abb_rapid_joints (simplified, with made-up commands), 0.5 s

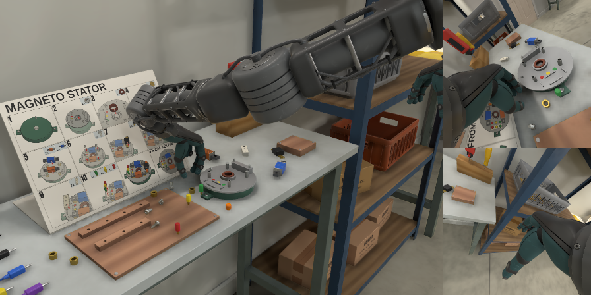R joints 77 31 -103 131 33 -91 103, 384 -29 169, 0 0 -100, 100 1 0, 96, tips 15 -12 123, 21 106 124, 4 106 125, -13 107 122. L joints 20 60 -21 50 106 -74 -97, 450 596 28, -1 0 -100, -50 87 0, 22, tips 15 -28 125, 24 -65 126, 6 -65 126, -10 -41 66. Torso joints 468. Base. Camera -501 780 529, 88 -25 -41, -27 -96 1
T_ROB_R: MoveAbsJ [77.2,31.2,-102.7,130.5,33.0,-91.1,103.4], v10, fine, tool0;
T_ROB_R: g_MoveTo 96.0;
T_ROB_R: Set_thumb [15.0,-12.0,123.1];
T_ROB_R: Set_index [21.1,105.7,124.2];
T_ROB_R: Set_middle [3.9,106.3,125.3];
T_ROB_R: Set_ring [-12.5,106.7,121.6];
T_ROB_L: MoveAbsJ [19.8,59.8,-21.5,49.5,105.8,-74.3,-97.2], v10, fine, tool0;
T_ROB_L: g_MoveTo 21.8;
T_ROB_L: Set_thumb [14.8,-28.4,124.6];
T_ROB_L: Set_index [24.0,-65.1,125.7];
T_ROB_L: Set_middle [6.3,-65.4,125.6];
T_ROB_L: Set_ring [-9.9,-40.5,66.3];
Set_torso [467.9];
Set_base [0.0,0.0,0.0];

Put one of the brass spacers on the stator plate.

T_ROB_R: MoveAbsJ [77.1,31.1,-102.7,130.5,33.0,-91.1,103.5], v10, fine, tool0;
T_ROB_L: MoveAbsJ [16.0,62.5,-19.6,54.4,107.4,-72.4,-93.3], v40, fine, tool0;
T_ROB_L: g_MoveTo 22.1;
T_ROB_L: Set_thumb [14.9,-28.2,124.6];
T_ROB_L: Set_index [24.0,-65.2,125.7];
T_ROB_L: Set_middle [6.3,-65.5,125.6];
T_ROB_L: Set_ring [-9.9,-40.5,66.4];
